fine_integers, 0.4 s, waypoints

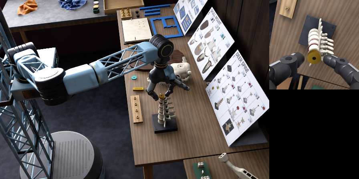R 718 -283 1067, 0 -1 -100, 96 27 -1, 34, tips 0 -30 176, 30 124 157, 0 27 178, -30 125 157. Base. Camera 535 -1292 2041, 4 74 -67, 99 -12 -8
71823,-28323,106749,19003,24987,-129,3427,0,-3022,17598,3034,12435,15732,0,2735,17828,-3034,12473,15701,0,0,0

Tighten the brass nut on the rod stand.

71839,-28319,106634,19193,24841,-146,2464,0,-2506,17597,3034,12406,15756,0,2219,17828,-3034,12422,15730,3,-2,0
